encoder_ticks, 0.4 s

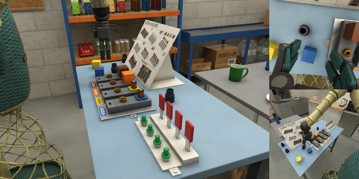R joints 134 12 51 117 -55 -53 86, 572 73 119, 0 -1 -100, -15 -99 1, 71. Torso joints 591. Base. Camera 445 -998 405, 23 88 -42, 96 -27 -4
3578,2187,2633,3378,1422,1442,3028,71,591,0,0,2048

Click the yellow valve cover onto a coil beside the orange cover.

3570,2077,2669,3336,1461,1471,3135,74,592,0,0,2048
